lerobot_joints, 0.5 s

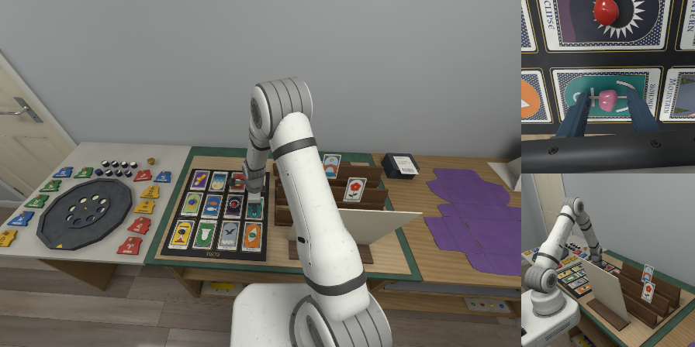R joints -21 47 112 1 21 109, 514 174 35, -1 0 -100, 100 1 -1, 44. Torso joints 594. Base. Head 0 48. Camera 3 150 803, 67 0 -74, 0 -100 0
{"j1.pos": -20.8, "j2.pos": 47.0, "j3.pos": 111.8, "j4.pos": 0.8, "j5.pos": 21.5, "j6.pos": 109.4, "grip.pos": 40, "t1.pos": 593.8, "forward.pos": 0.0, "left.pos": 0.0, "turn_left.pos": 0.0, "pan.pos": -0.1, "tilt.pos": 48.0}

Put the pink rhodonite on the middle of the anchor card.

{"j1.pos": -20.8, "j2.pos": 46.7, "j3.pos": 111.9, "j4.pos": 0.8, "j5.pos": 21.7, "j6.pos": 109.4, "grip.pos": 55, "t1.pos": 593.8, "forward.pos": 0.2, "left.pos": 0.0, "turn_left.pos": 0.0, "pan.pos": 0.1, "tilt.pos": 47.9}
